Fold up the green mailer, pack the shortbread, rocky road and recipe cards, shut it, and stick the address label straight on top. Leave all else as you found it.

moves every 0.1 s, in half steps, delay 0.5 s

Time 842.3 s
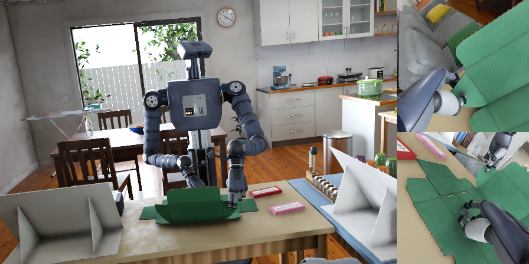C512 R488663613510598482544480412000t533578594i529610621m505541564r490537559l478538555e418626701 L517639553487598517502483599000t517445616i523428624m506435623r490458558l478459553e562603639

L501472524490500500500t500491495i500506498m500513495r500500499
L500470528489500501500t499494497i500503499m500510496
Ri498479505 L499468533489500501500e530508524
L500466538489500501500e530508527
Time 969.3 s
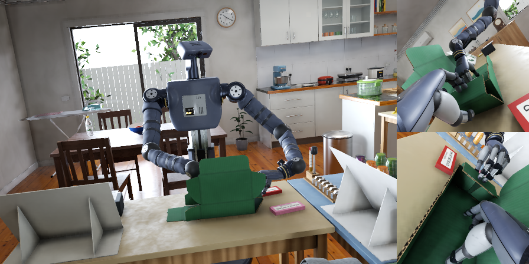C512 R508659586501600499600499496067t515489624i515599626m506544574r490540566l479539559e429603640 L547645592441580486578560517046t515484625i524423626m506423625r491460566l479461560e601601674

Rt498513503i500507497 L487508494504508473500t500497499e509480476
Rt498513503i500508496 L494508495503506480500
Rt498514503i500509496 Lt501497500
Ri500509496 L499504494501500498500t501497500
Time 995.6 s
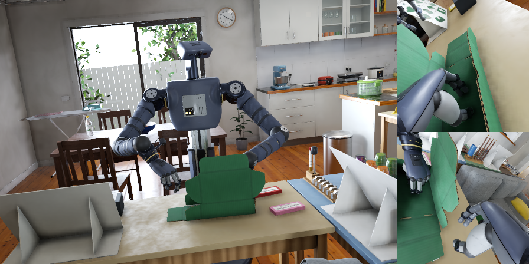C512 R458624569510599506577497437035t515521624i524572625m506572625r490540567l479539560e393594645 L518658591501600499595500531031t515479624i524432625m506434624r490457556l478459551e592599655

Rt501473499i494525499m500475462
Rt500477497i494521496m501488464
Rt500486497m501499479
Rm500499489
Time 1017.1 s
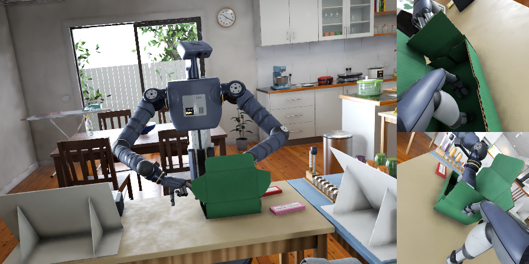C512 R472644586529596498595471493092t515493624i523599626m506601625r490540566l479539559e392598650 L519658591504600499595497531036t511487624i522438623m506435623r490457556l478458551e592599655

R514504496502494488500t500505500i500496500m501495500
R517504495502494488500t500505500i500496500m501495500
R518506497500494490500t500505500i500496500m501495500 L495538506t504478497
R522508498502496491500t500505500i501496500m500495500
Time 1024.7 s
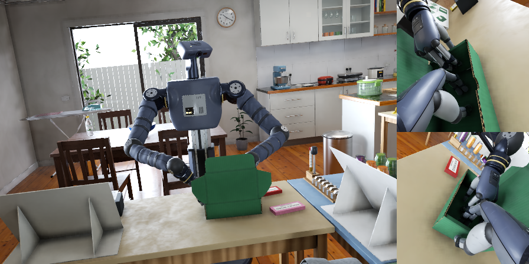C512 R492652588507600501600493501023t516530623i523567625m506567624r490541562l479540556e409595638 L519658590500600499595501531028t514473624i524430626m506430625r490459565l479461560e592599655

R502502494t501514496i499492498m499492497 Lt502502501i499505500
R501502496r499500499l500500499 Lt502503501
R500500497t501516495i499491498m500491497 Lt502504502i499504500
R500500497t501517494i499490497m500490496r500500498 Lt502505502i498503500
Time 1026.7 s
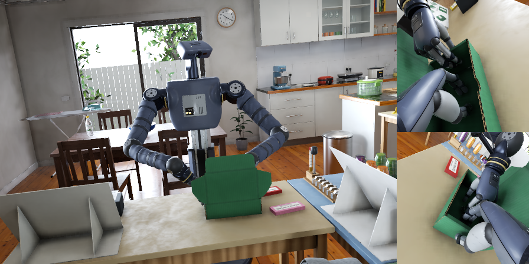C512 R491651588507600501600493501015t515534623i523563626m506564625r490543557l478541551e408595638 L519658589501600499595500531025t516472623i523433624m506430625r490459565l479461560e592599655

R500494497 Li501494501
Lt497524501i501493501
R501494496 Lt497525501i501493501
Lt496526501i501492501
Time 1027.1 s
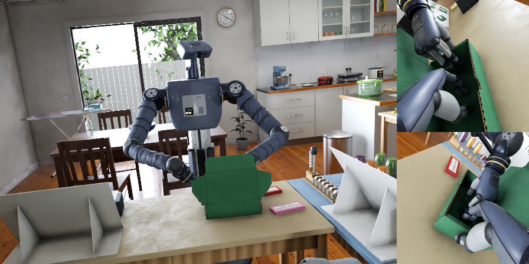C512 R491651588507600501600493501015t515534624i524563625m506564625r490543557l478541551e408595638 L519658589500600498595500531025t517471624i523433625m506430625r490459565l479461560e592599655

hold
Rt504526489i497487496m500486494r500500499 Lt496525502i501491502
R505492497t504526488 Lt496525501i501491502m500499501
Lt495524501i501491502
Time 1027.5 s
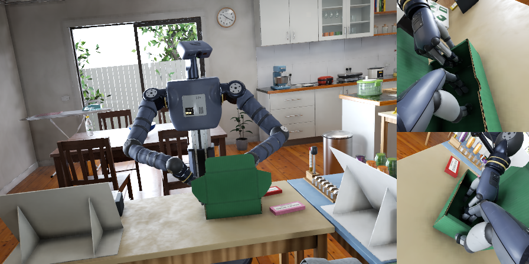C512 R491651588507600501600493501012t515535623i524561625m506562625r490543557l478541551e408595638 L519658589500600498595500531025t517472624i523433625m506430625r490459565l479461560e592599655

Rt504527488i498489496m499487494 Li501490501
R505498497501500498500t503526488m498488494
R505506497501500496500t503525489i499490496 Lt495525500m500498500
R504514498499500494500t503524490i499491497m499489495 Lt494525500i501491501
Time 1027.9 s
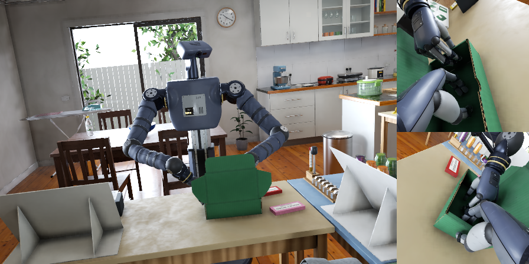C512 R491651588507600501600493501004t515537623i523556624m506557623r490543556l478541551e408595638 L519658589501600498595500532029t516475624i524432625m506431625r490459565l479461560e592599655

R503522497501500496500t503523490 Li501491502
R503530497501500496500m500490495
R504538498501500496500t503523491i498492497 Lt495522500
R503540500503500497500i498490496m499491496 Lt497517500i501492502m500501500
Lt499508500
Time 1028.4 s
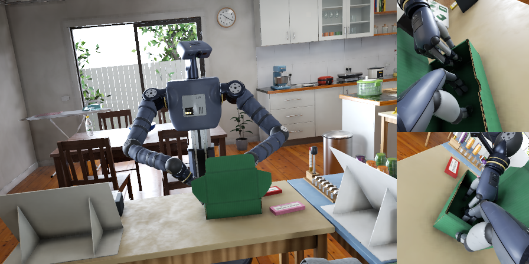C512 R491651588509600501600491501004t515537623i523556624m505556624r490543556l478541551e408596639 L519658589501600498595499532030t516475624i524430625m506431625r490459565l479461560e592599655

Lt503487501i501494502
R501540498 Lt504481500
Lt505477499i501496501
Lt505476498
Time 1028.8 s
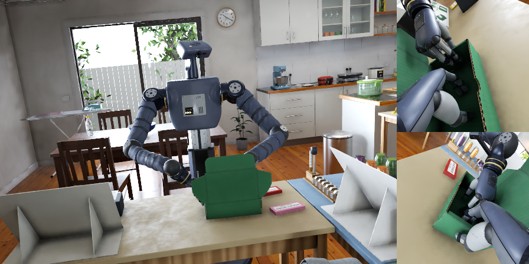C512 R491652588514599499599486501004t516536623i523555624m506556624r490543556l478541551e407597640 L519658589501600498595500532045t512489625i523429625m506429625r490459565l479461560e592599655

L505546504t505477498i501499501
Rt501513496i499496498m499496498 Lt505478497i501501501
Rt500501500i500500501m500499500 Lt505481497i501501501
Rt500499500i500502500m500502500 Lt504488497i501501500
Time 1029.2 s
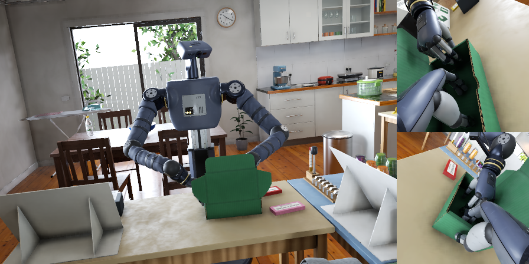C512 R491652588515599499599485502004t516535624i524554624m507555623r490543555l478541551e407597640 L520658590499600497595501532051t511494625i524426626m506430625r490459565l479461560e593599656

R498536499t500498499i500503500m500503500 Lt499505501
Rt500499499i500505500m500505500 Lt498510502i501499501
Rt500495500i500509501m500509501r500500504l500500502 Lt497511502
R496534499t500495500i500509501m500509501r500498505l501497503 L513542506t498510502
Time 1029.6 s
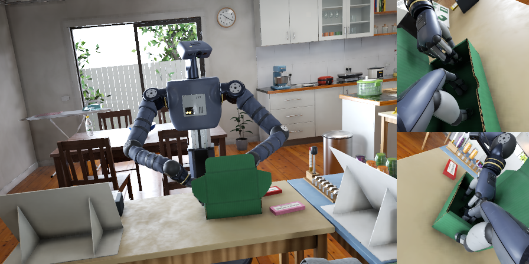C512 R491652588515599499599485502005t516534624i524554624m507555623r490543555l478541551e407598640 L520658589499600497595502532027t516471623i524428626m506430625r490459565l479461560e592599655

Rt499495500r500497511l501498505 Lt497510502i501499501
Rt499499500i500504500m500503501r500498510l501499503 Lt497511502
Ri500502500r500499511l501500502 Lt497512502i501500501
Rr500501514l501500502 Lt497513502
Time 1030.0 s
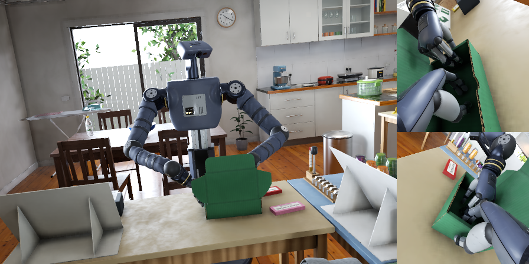C512 R492652588515599498599485502012t516530624i524557624m507558623r490543554l478541551e407598641 L519658589498600497595503532023t517468622i524429625m506430625r490459565l479461560e592599656

Rr500501514 Lt497513502
Rm499500500r500502514l500500502 Lt497513502
R500538500r500502512l500500502 Lt497514502
Rr499503512
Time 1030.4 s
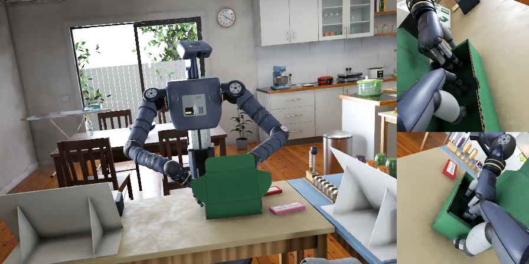C512 R492652588516599497599484502026t515525624i524566625m507566625r490540558l478539555e407598641 L519658589498600497595502532026t516470623i524429625m506430625r490459565l479461560e592599656

Rr499503512 L515544507t497514502
Lt497514502i500499501
Lt497514502
Lt497514502
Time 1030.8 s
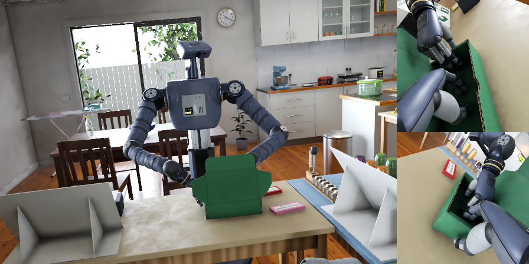C512 R491652588516599497599484501026t515526624i524567625m507567625r491539563l479539558e407598641 L519658589499600497595502532028t516473623i524430625m506430625r490459565l479461560e592599655

R499538502t500504500i500496500m500495500r500501504 L519532508t498524501i501489501m500491500
R499534502r500500501 L525508510t499535498i501479500m500483500
R499528502t500504500i500496500m500495500 L524476512t500542494i501472499m500478500
R495522503t500504500i500496500m500495500 L515436510t501516497i501475497m500485500
R490518502t500499500i500496500m500495500 L510404503t501495501i500493499
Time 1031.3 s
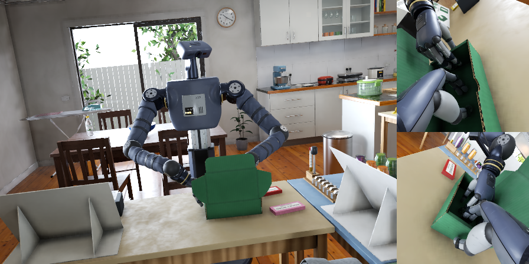C512 R492652588516599497599484501026t515526624i524567625m506567625r490540565l478539559e407598641 L519658589500600497595501532030t515475624i523430626m506430625r490459565l479461560e592599655

R492514504t500499500i500495500m500495500 L507398503t501486503i500504500
R495512503i500495500m500495500 L529420505501498498500t501489502i499508501
R496508502i500495500m500495500 L568462508502492501500
R496508502i500495500m500495500 L594488514502484501500i500502500
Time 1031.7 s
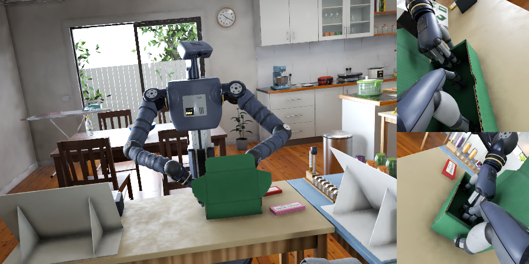C512 R493652588515599498599485501019t515528624i524563625m506562625r490540562l478539559e407598641 L523653592502600499595499532090t513513622i524405626m506411626r490459565l479461560e595597657

Ri500495500m500498500 L600496519500480500500
R483508502t500504500i500499500m500498499 L588498522500476500500
R457508499t501513497i499496498m500495497r500501499l500500499 L568500524500472500500
R437510498t502522493i498492496m499490494r500500497l501500497 L548504526500466500500
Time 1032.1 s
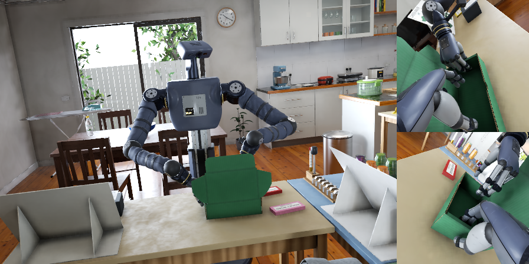C512 R492651588515599500599485501013t515528625i524556625m506555626r490540565l478539559e407597640 L531634593502600499594498534079t515500624i523406625m506407625r490459565l479461560e605587659

R434508499t503528489i497489494m499487492r500500497e462492513 L534506528500464500500
R437508498t503525490r500500497l501501497e463490511 L524506527500466500500
R438506497t503525490i497487495m499486493r500500497l501501498 L520506526499466502500
R438506497t502525490l500500498 L517506527499464502500
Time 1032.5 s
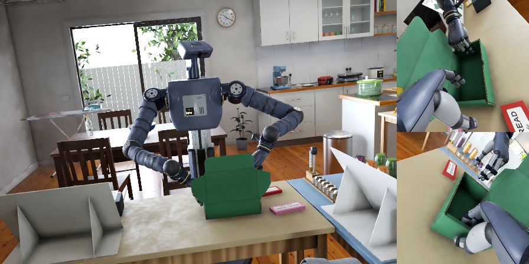C512 R488651588514599500599486501008t515530624i524553625m506553626r490540565l478539559e404597641 L550633598502600499586499551078t515500624i524407625m506407625r490459565l479461560e617576672

R438506497r500500497l500500498 L517506527500464500500
R450506498i496488494l500500498 L516506525500464500500
R474506500 L514506527500464500500
Rr499501498l500501498 L516506525500466500500
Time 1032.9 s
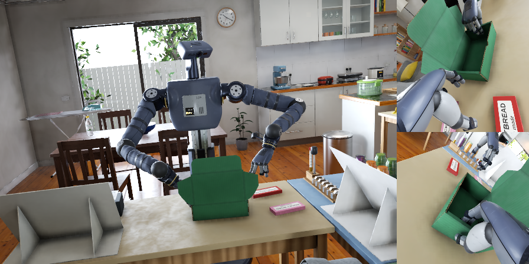C512 R475652587514599500599486501004t516533624i524552625m507552625r490541561l479540555e396595644 L557634604501600499569500572078t515500624i524407625m506407625r490459565l479461560e622567680

R499506502 L517506527499466502500
L517506527499464502500
Rr500501499l500501499 L516506525500464500500
L516506525500464500500
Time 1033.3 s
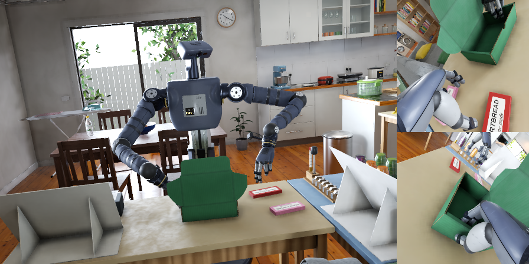C512 R466651586514599500599486501004t515533624i524551625m506552625r491540558l479540553e392594646 L560635609501600499550500587078t515500624i524407625m506407625r490459565l479461560e624562684

L516506525500464500500
L517506527500464500500
L517504527499466502500
L517504527499466502500
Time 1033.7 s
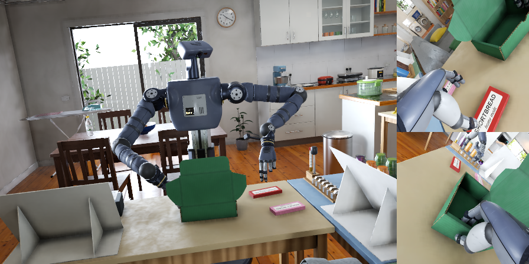C512 R465652586514599501599486501004t515533624i524552625m506552625r490541557l478541551e391594647 L563636615501600498525501597078t515500624i524407625m506407625r490459565l479461560e626556687

L517506524500464500500
L513504518500472500500
L505502509
hold
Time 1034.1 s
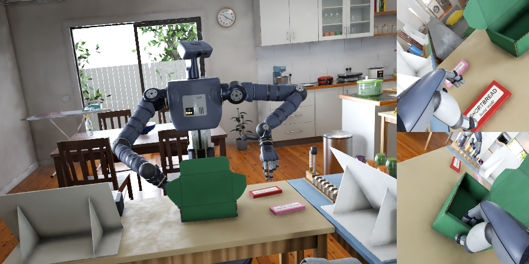C512 R465652586514599501599486501004t515533624i524552625m506552625r490542556l478542551e391594647 L568637621500600498495502600078t515500624i524407625m506407625r490459565l479461560e626552688

hold
hold
R499512502t502519493i497491496m500489494r500501500 L479536488503498500500e486586517
R499518502t501507498i499497499m500496498 L458570476e467652525
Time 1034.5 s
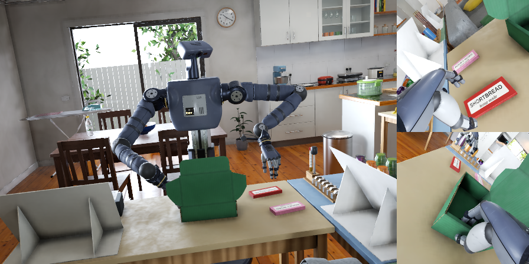C512 R465652586514599501599486501004t515533624i524552625m506552625r490542556l478542551e391594647 L571638625500600497476503597078t515500624i524407625m506407625r490459565l479461560e626553688

R500524503t500499500i500501500m499501500r500499500 L461578479502498501500
R500530503t500498500i501502500m498502500r500499500 L477570487
Rt500498500i501504500m500504500 L491554492
Rt500498499i501505500m500505500 L497538497
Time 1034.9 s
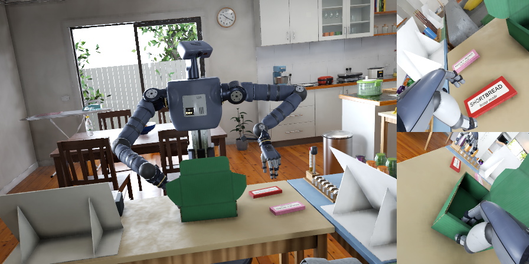C512 R465652586514599500599486501004t515533624i524552625m506552625r490542556l478542551e391594647 L570638625501600498476503597078t515500624i524407625m506407625r490459565l479461560e626553688

Rt500491500i500514501m500514501r500499505l501498502 L501520498
Rt500491500m500513500r500498510l500498505
Rt500495501r500498511l500499504 L500500497
Rt500502501i500504500l500499506
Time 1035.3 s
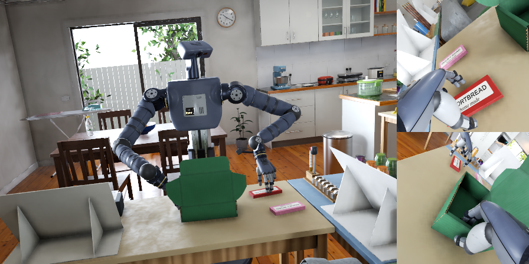C512 R466652586515599499599485501009t515529624i524553625m505553625r490542554l478542550e392595647 L563655622500600499475501597078t515500624i524407625m506407625r490459565l479461560e619579692

Rt500504500r499502511
Rt500504500r499502512l501500504
Rr499502512l501500502 L501502496
Rr499502512 L502504494
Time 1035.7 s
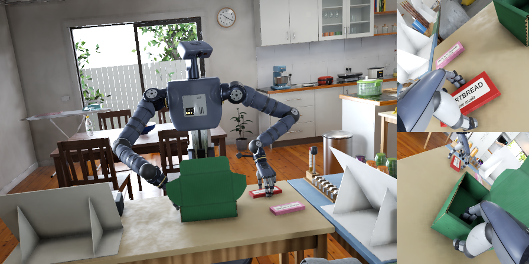C512 R466652586515599498599485501031t515521624i524566625m506567625r490540557l478540554e392595647 L563658622500600499475501597078t515500624i524407625m506407625r490459565l479461560e617583693

Rr500502512
Rr500502512 L502502494
Rr500503512
hold
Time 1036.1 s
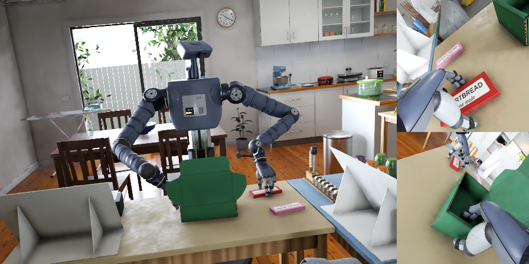C512 R465652586515599497599485501029t515525624i524569625m506569625r490540562l478539559e391595648 L563658622500600499475501597078t515500624i524407625m506407625r490459565l479461560e617583693

R505526504509498505500r499504512 Lt500495500i500506500m500505500
R505518504508498509500
R505512504508498512500 Li500506500m500505500
R503506503507498511500 Lt500496500i500506500m500505500
R503500503505498509500r500502507 Lt500496500i500506500m500505500
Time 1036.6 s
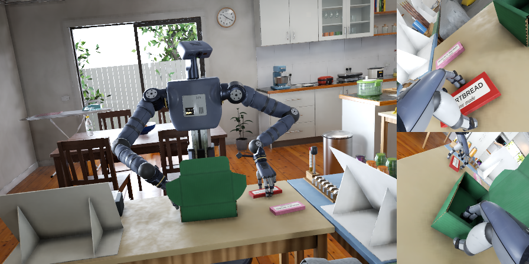C512 R465652586515599497599485501029t515525625i524569625m506569625r490539564l479539559e391595648 L563658621500600499475501597078t515500624i524407625m506407625r490459565l479461560e617583693

R500494503505498509500r500501505 L497500497t500496500i500506500m500505500
R499488502504500508500r501499503 Lt500496500i500505500m500505500
R500484500501500508500r500499498 Lt500496500i500505500m500505500
R500482500501500508500r500499492 Lt500496500i500501500m500505500
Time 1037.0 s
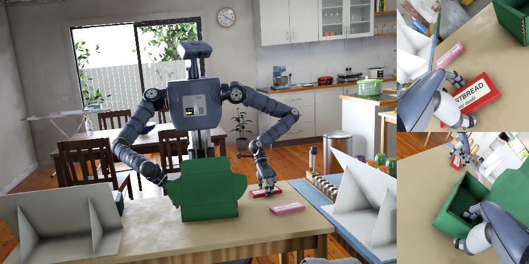C512 R465651586511599499599489501029t515525625i524569625m506569625r489541570l479539559e391594647 L563658621500600499475501597068t515495624i524413625m506412625r490459565l479461560e617583693

R500480500501500508500r500499491 Lt500501500m500505500
R500486500 Lt500496500i500502500m500502499
R500494500500498503500r500500498 Lt501489500i499506500m500504499r500500498l500500498
Rr500500499 Lt501481498i499508499m500507498r500500497l501500497
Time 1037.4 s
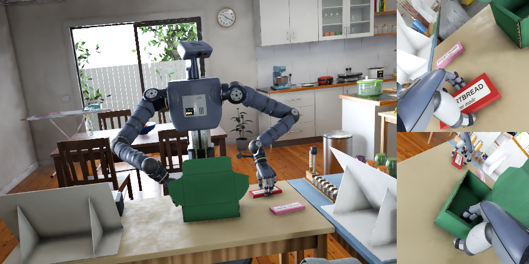C512 R465648586504600500600496501029t515525625i524569625m506569625r490541575l479539559e391591644 L563658621500600499475501597056t515491624i524420625m506419625r490459565l479461560e617583693

R500500500500500500500 Lt501481498i499508499
Ri499500500 Lt501481498i499509499m500509498r500500497l501499497
L502500501i499510499r500500497
R502500501 Ll500500498
